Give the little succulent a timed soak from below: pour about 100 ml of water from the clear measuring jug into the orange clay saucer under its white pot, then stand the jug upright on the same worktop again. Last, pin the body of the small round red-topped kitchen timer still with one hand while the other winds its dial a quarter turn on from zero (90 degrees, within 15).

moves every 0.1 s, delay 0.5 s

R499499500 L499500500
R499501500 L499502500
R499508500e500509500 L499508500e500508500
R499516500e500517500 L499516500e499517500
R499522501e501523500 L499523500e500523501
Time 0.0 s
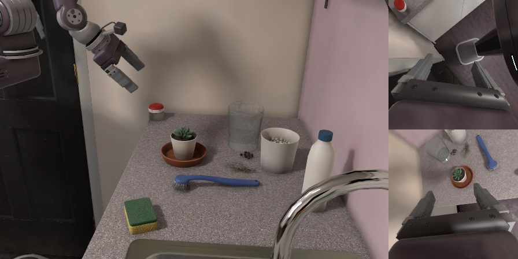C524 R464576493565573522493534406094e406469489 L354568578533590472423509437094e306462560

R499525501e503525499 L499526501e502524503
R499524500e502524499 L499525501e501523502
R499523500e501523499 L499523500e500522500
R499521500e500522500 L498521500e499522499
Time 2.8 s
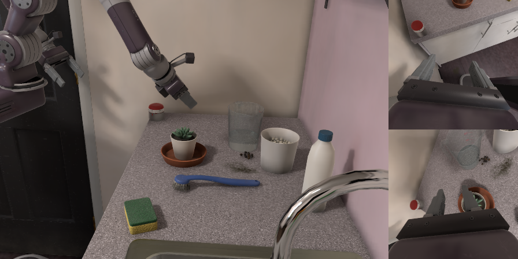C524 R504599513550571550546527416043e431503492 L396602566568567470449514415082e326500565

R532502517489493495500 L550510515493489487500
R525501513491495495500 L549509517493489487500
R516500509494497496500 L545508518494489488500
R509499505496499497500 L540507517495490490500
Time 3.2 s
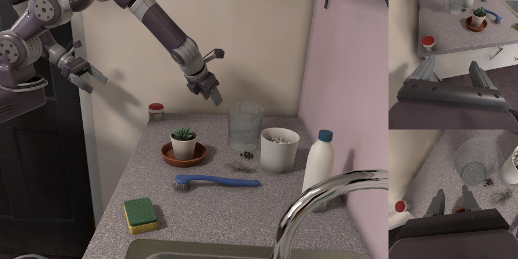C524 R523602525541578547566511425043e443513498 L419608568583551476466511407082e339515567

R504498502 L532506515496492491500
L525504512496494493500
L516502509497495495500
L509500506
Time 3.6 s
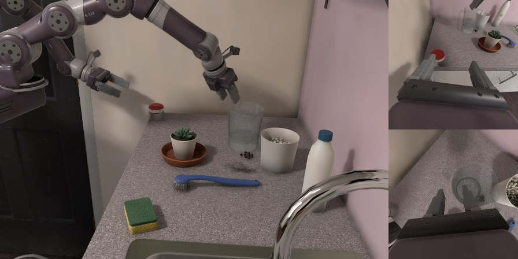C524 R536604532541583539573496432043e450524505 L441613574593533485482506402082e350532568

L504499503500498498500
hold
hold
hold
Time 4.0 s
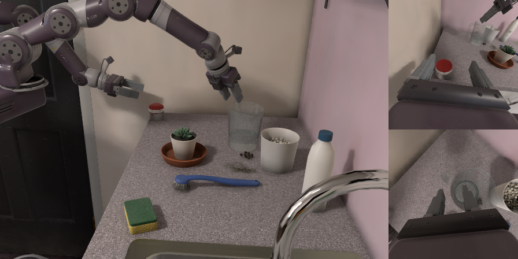C524 R538604533542583537573493432043e451526507 L454616580597523492492500400082e357547568

hold
hold
R497498499500499500500 L497497499
R496497499
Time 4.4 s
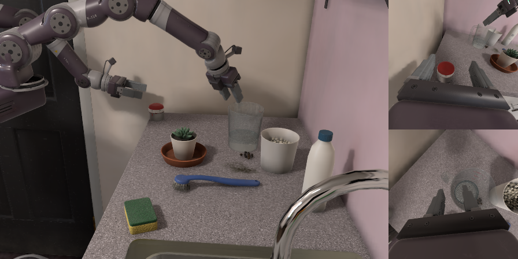C524 R538604533542583537573493432043e451526507 L456616581598521494494500400082e358550568

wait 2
L499499500
R499499499
R499504500500501500500
R499510501500503500500
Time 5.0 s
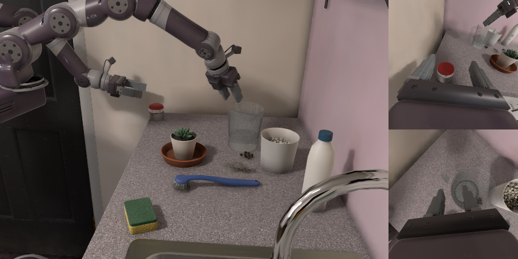C524 R538604532542583538574493433043e451526507 L456616581598520495494500400082e358550568

R501520503500505500500
R503528505500506500500
R505528506500505500500
R506522506
R504513504
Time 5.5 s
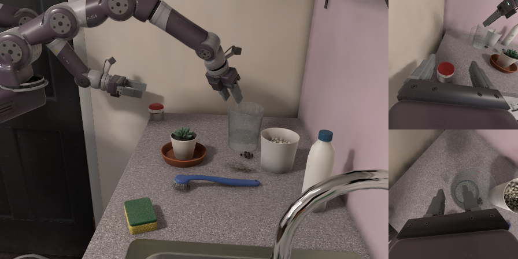C524 R538605533542583537573493432043e451526507 L456616581598521494494500400082e358550568

R502507502500501499500
R500502501
hold
R498498500500500500500
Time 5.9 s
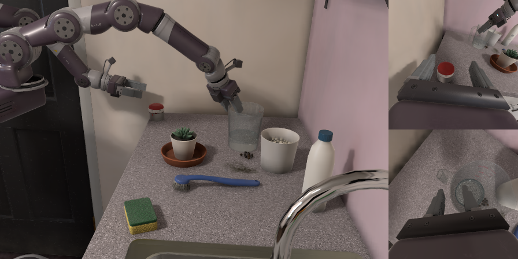C524 R540616535544583534568494427043e453534509 L456616581598521494494500400082e358550568

hold
hold
R498499499500500500494
hold
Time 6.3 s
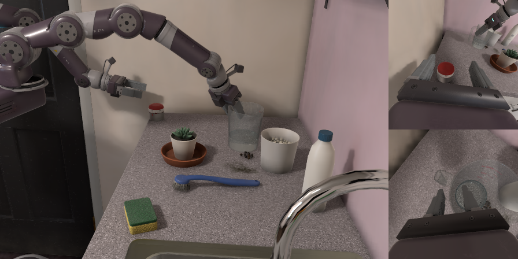C524 R542620536545583533568493427043e455539510 L456616581598521494494500400082e358550568

R498498499500500500494
hold
R499498499500500500494
hold
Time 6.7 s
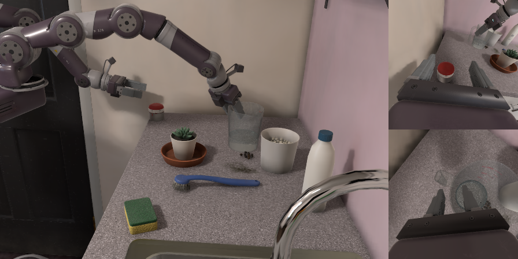C524 R542620536544583533568493427043e455539510 L456616581598521494494500400082e358550568

R498499499500500500494
hold
R498498500500500499494
hold
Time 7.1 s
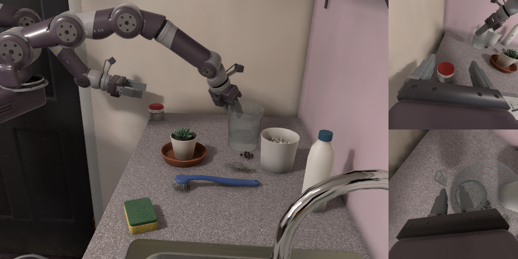C524 R542620536544583533568494427031e455539510 L456616581598521494494500400082e358550568

R498498500500500500495
hold
hold
hold
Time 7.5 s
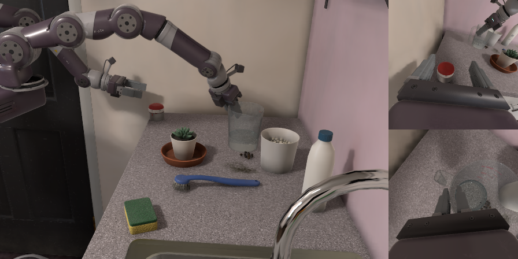C524 R542620536544583533568494427019e455539510 L456616581598521494494500400082e358550568

hold
hold
hold
R498495499
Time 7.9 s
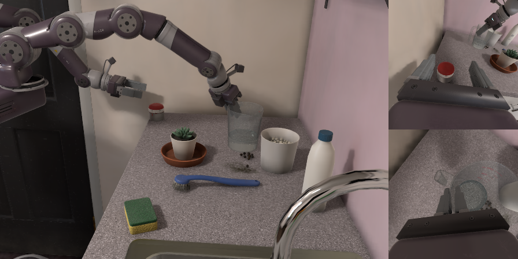C524 R542620536544583533568494427013e455539510 L456616581598521494494500400082e358550568

R498491499
R499484499
R498479499
R498480499
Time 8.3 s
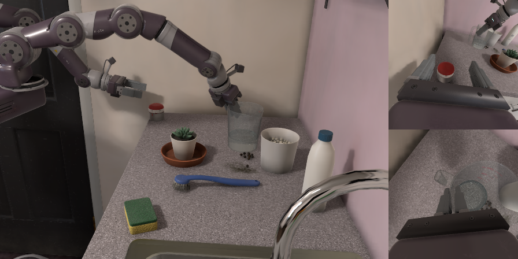C524 R542620536544583534568494427013e455539510 L456616581598521494494500400082e358550568

R498486499
R498492499
hold
hold
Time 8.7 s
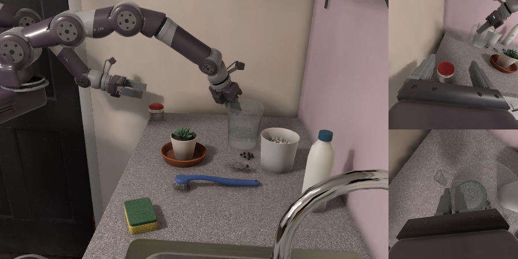C524 R542617536544584534568494427013e454537510 L456616581598521494494500400082e358550568

hold
R498497499499500499500
hold
hold
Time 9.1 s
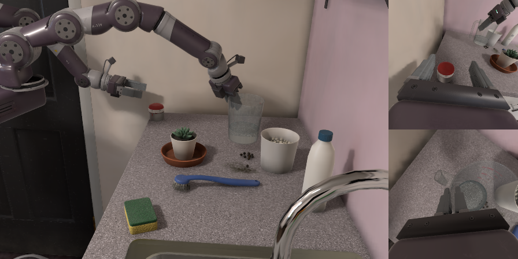C524 R542612536544583534568494427013e453534510 L456616581598521494494500400082e358550568

R494496500
R489495502
R482494505499501499500
R474493508501502499500
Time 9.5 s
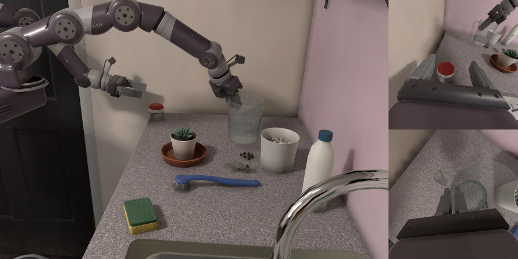C524 R542612536544583533568494427013e453534510 L456616581598521494494500400082e358550568

R464491510505502500500
R457488510509503501500
R455486509513503502500
R454487508515503502500
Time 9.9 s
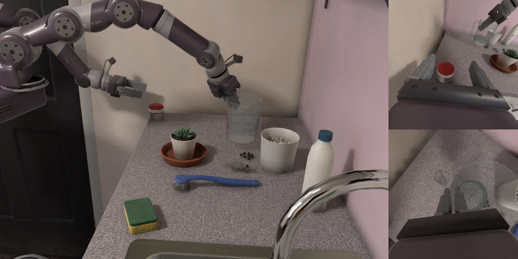C524 R539612537544583533567493426013e452532511 L456616581598521494494500400082e358550568

R457487507516503502500
R460488507517503502500
R464489506517502501500
R468491505517502500500
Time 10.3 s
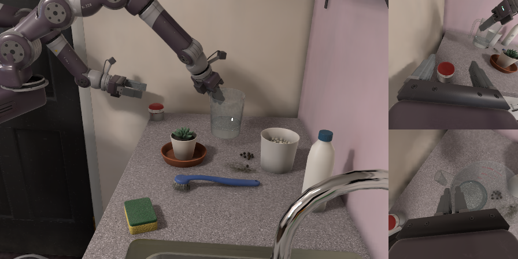C524 R525609542546580539564501423013e446519512 L456616581598520494494500400082e358550568

R471494503517502500500
R473497502517502501500
R478500500516501501500
R482502499515501500500
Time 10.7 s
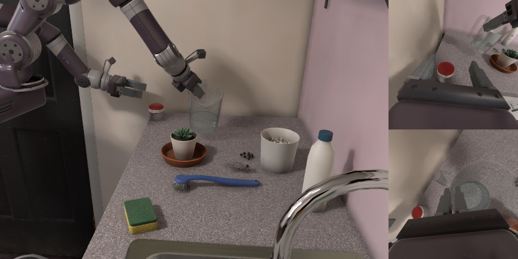C524 R508604545546569556560522423013e437512509 L456616581598520494494500400082e358550568

R488503497513501500500
R492503497511501500500
R495502497509500500500
R497501496507500500500
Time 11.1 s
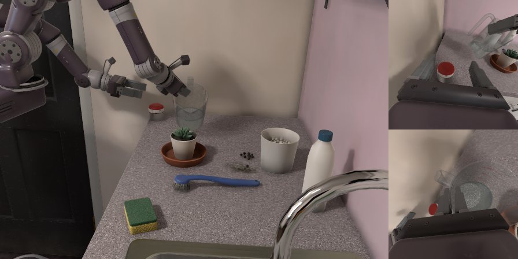C524 R496603547547553570558541430013e433512505 L456616581598520494494500400082e358550568

R498499497505500499500
R498499498503500499500
hold
R498497499501500500500
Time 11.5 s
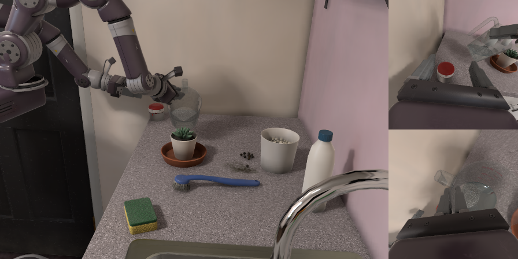C524 R492605546548541578557553437013e436518501 L456616581598521494494500400082e358550568

hold
hold
hold
R499498499501500499500
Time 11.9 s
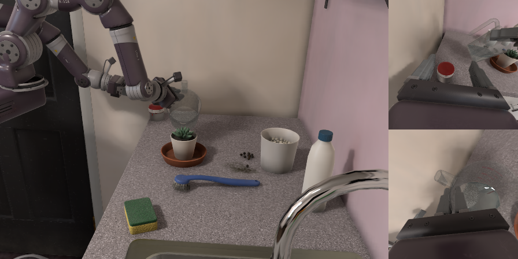C524 R492606545548535581557557441013e438522499 L456616581598521494494500400082e358550568

Re506499499
hold
hold
hold
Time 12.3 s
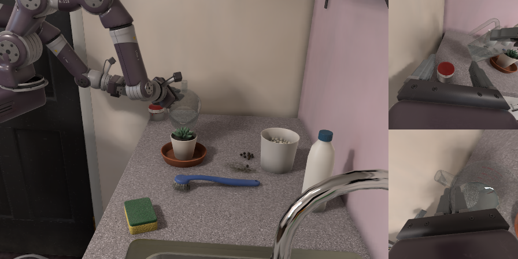C524 R492606545548535581557558442013e438522499 L456616581598521494494500400082e358550568

hold
hold
hold
hold
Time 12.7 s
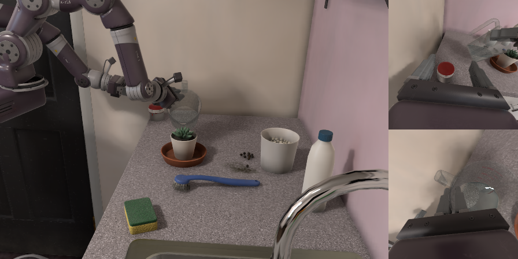C524 R492606545548534581557558442013e439522499 L456616581598521494494500400082e358550568

hold
hold
hold
R498497500503500500500
